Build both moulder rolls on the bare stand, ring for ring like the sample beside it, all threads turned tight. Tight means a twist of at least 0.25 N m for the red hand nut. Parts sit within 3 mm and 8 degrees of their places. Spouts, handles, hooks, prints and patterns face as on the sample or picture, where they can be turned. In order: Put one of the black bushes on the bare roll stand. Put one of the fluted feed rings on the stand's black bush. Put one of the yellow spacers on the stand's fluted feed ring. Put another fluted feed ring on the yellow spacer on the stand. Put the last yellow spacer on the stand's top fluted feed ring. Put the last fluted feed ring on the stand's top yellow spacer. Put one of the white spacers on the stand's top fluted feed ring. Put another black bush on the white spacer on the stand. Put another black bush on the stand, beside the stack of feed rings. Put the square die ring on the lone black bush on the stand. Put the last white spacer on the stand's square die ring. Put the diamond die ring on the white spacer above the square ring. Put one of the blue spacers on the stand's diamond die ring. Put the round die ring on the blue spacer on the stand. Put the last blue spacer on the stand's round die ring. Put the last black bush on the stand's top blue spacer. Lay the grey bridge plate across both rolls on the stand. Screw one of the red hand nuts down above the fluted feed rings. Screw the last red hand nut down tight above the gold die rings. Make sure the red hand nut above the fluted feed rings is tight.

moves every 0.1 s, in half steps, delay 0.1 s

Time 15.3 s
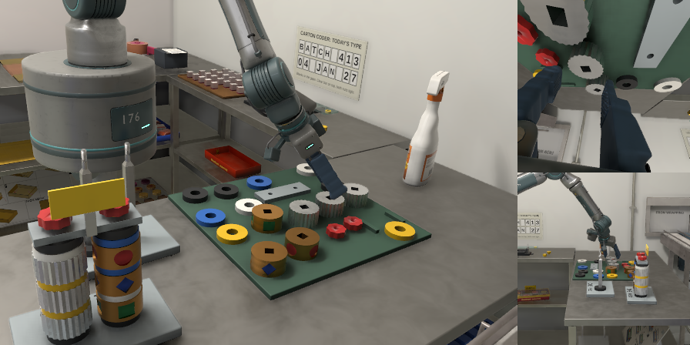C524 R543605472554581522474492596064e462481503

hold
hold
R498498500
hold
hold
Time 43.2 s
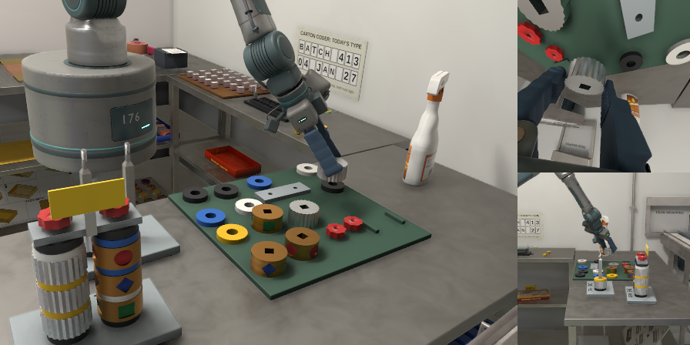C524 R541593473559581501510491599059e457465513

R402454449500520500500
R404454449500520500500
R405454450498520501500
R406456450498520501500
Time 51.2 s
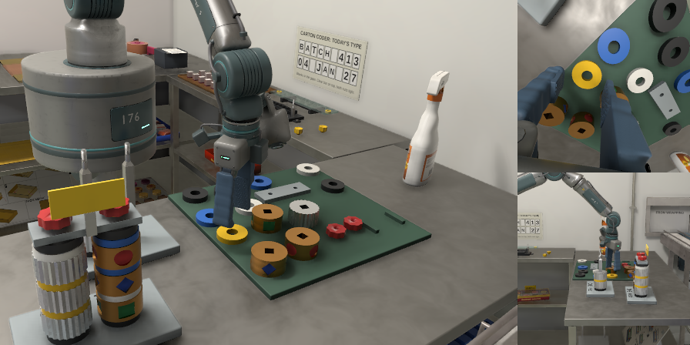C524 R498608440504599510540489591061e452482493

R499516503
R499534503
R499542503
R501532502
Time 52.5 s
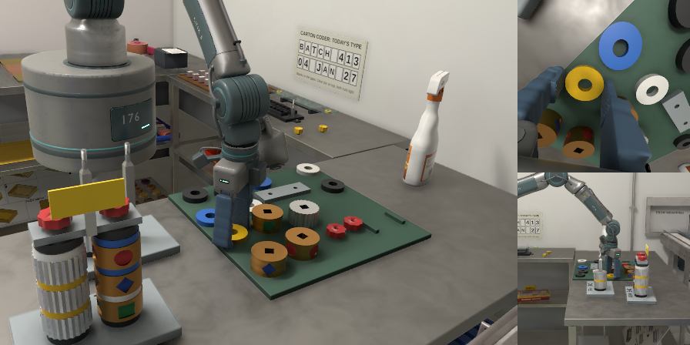C524 R498618440504599510540490591059e454489491

hold
hold
hold
hold
hold
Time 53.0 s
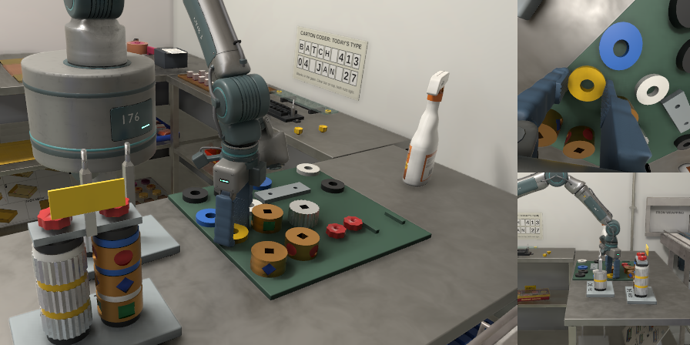C524 R498618440504599509540490591053e454489491

R499478503
R499454503
R496420500
R488398499
R480382497
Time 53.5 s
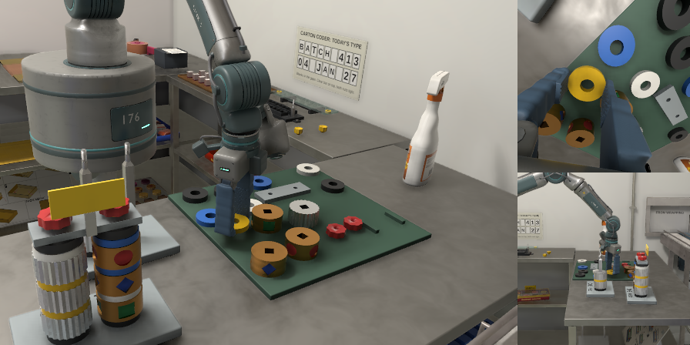C524 R497608440504599510540490591053e451480494

R472382494
R461388489
R450394485
R434402480
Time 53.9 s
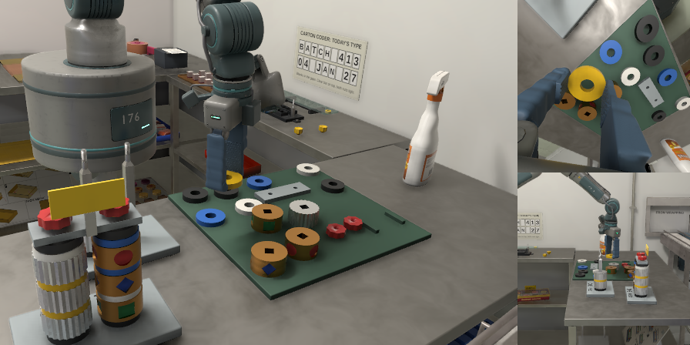C524 R490583437504599510540490591053e443467499

R423414476
R409430472498498501500
R400446470
R394462466
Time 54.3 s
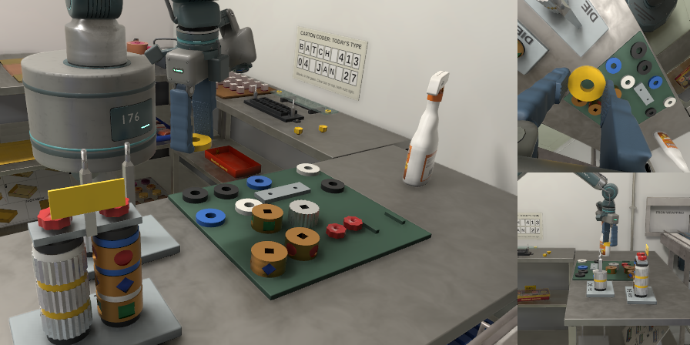C524 R472568432504600509539490592053e432458500

R389476465
R388488464
R390496467
R405504471
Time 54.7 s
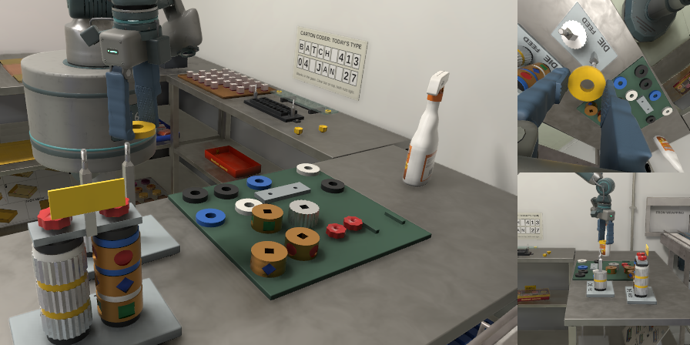C524 R450566424504599509539490592053e421456498

R427512478
R456516488
R480514496499500503500
R494506501
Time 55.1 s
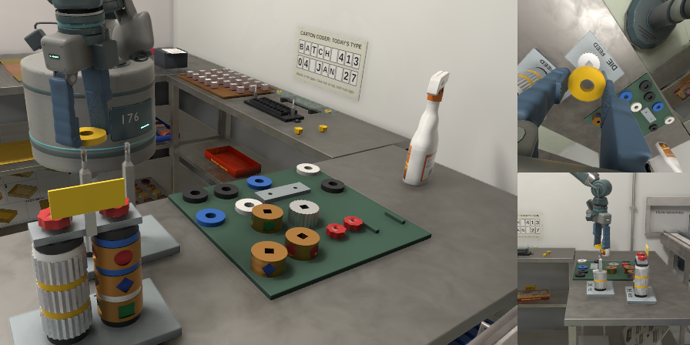C524 R440569421504599509539490592053e417457495

hold
hold
R499516503
R499536503
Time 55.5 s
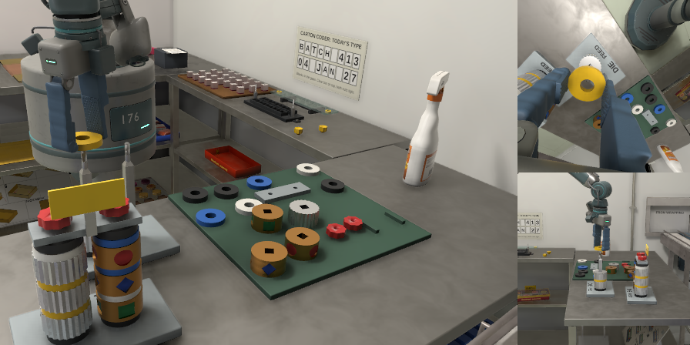C524 R439570421503600509539490592053e417458495

R499550503
R499552503497502499500
R499558503
R498562505
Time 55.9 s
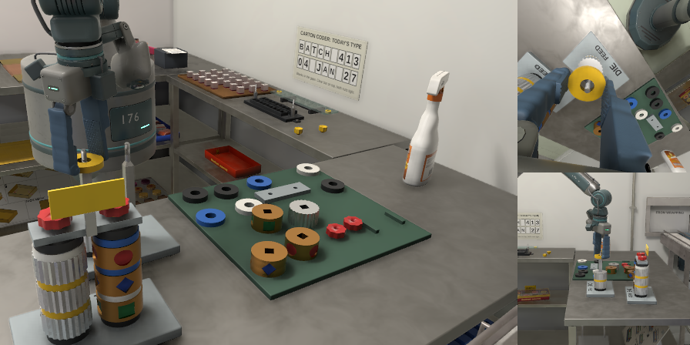C524 R439583421503600509540491591053e418462491

R499560503
R499554503
R499540503
R499526503
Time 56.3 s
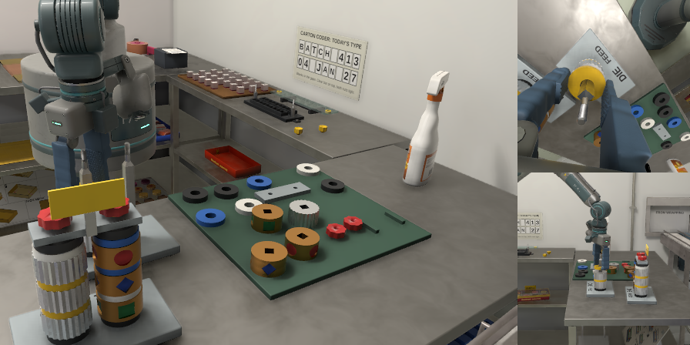C524 R439593421503600509540491591053e419468487

R499510503
R499504503500500500510
R499498503500500500508
hold
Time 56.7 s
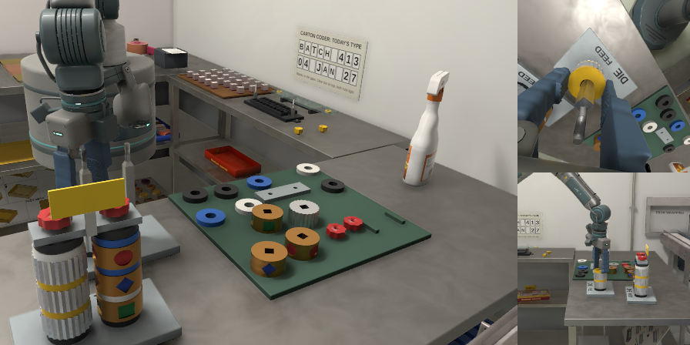C524 R439595421503600508540491591062e419469486

R499498503
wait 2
R500496504
R501490506
R501474506
R501454506
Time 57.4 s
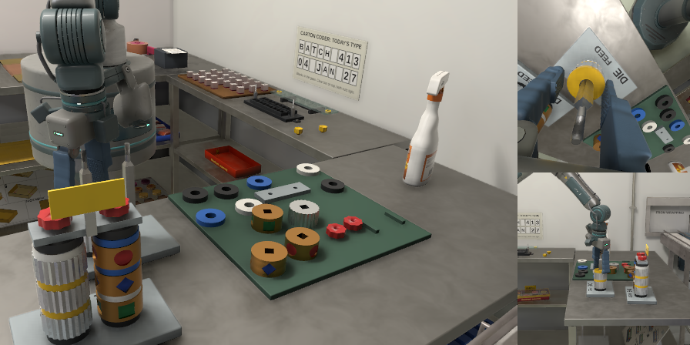C524 R440594421504600508540491591061e419467487

R500424504
R501402502
R506388504500498500500
R513390509501496502503
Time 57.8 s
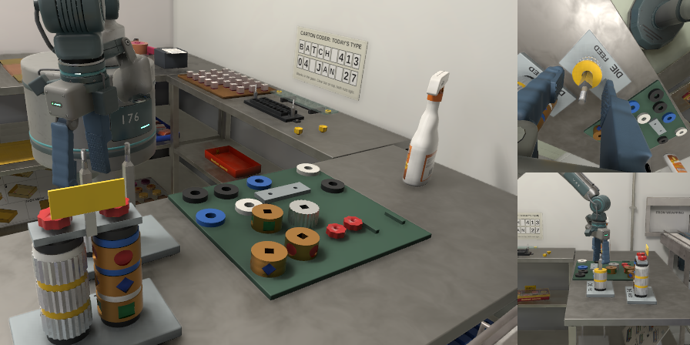C524 R440579421504600508540491591061e417459493

R536412518
R557442526502498499500
R580484537502498499500
R592514540
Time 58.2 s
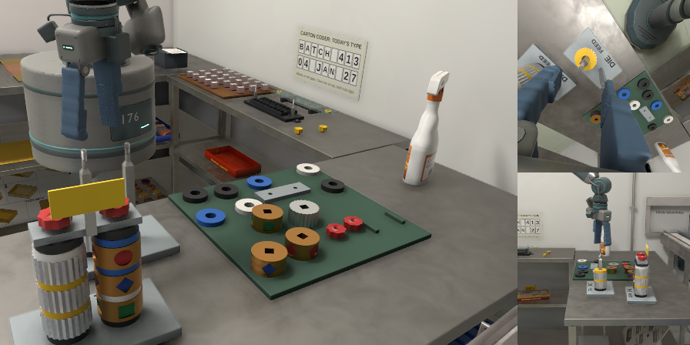C524 R448564425503600509538491592064e421454500

R598538544500498500500
R597544543
R594546542501498497500
R593546543501496497500
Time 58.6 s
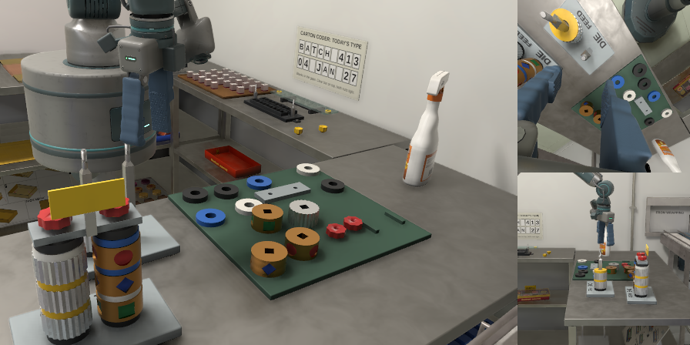C524 R468571432502600509537491592064e432458500

R594546543
R597546544500498500500
R596546543500498500500
R595546543
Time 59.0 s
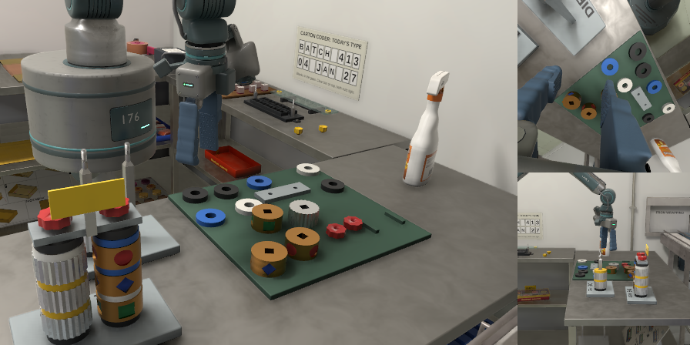C524 R489582441502600509535491593064e443464501

R594546542499498498500
R594546542499498498500
R594548542499496498500
R594548543
